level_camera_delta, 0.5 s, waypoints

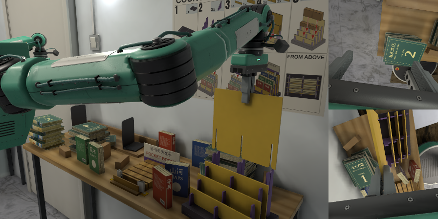R 228 147 729, -1 100 1, -74 0 -67, 3. L -637 186 1415, 1 100 1, 73 0 -69, 110. Base. Camera 1283, 0 24 97, 100 1 0

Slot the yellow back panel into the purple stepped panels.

R498590499500500500498 L500500500 B500500500
